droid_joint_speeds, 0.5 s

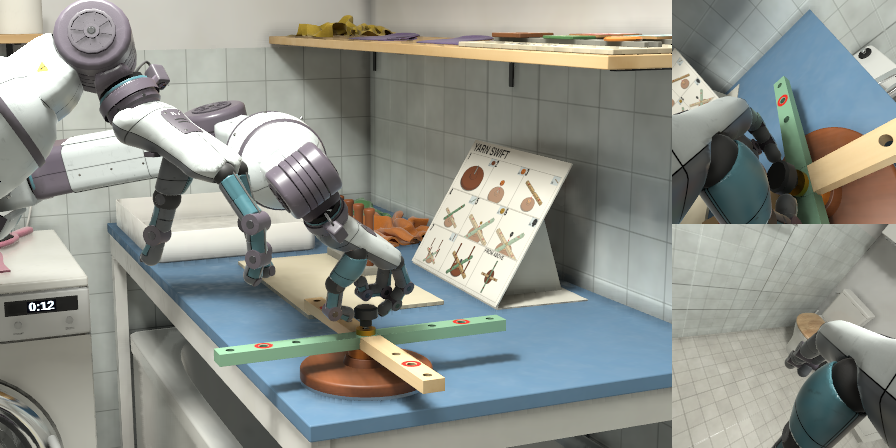R joints 134 84 -64 104 72 -97 42, 640 -610 290, 0 0 -100, 87 -49 0, 119, tips 21 -14 152, 30 130 154, 6 130 155. L joints 137 0 -96 73 68 -107 96, 815 -152 95, -12 19 -97, -85 -53 0, 26, tips 24 -26 133, 25 -90 135, 9 -55 93. Torso joints 285. Camera 795 -1773 547, -1 98 -19, 100 1 -1

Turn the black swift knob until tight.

[-0.01, 0.01, -0.01, 0.00, 0.00, 0.02, 0.00, 0.00, 0.000, 0.000, 0.000, 0.000, 0.000, 0.000, 0.000, 0.000, 0.000, -0.03, -0.05, 0.01, -0.11, 0.03, -0.10, 0.13, 0.79, 0.000, 0.000, 0.000, 0.001, 0.004, 0.000, 0.000, 0.000, 0.000, 0.007]
